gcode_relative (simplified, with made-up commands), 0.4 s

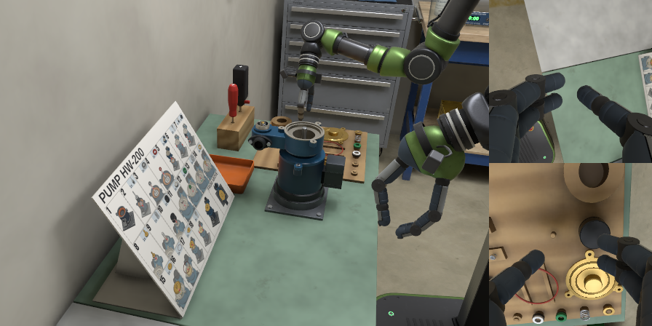R 496 -367 88, 1 0 -100, -23 -97 -1, 52, tips 0 -35 146, 12 34 147, -12 34 147. L 399 456 293, 34 25 -91, 87 -45 20, 13, tips 0 15 145, 12 -14 147, -12 -15 147. Base. Camera 590 1042 740, 5 -85 -52, -100 -7 2

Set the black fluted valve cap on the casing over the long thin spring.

T1 G91 G1 X-6.5 Y-16.8 Z-9.5 A0.1 B-0.2 C1.7 S51.7
T2 G91 G1 X0.0 Y-0.3 Z0.1 A0.0 B0.0 C0.0 S12.4
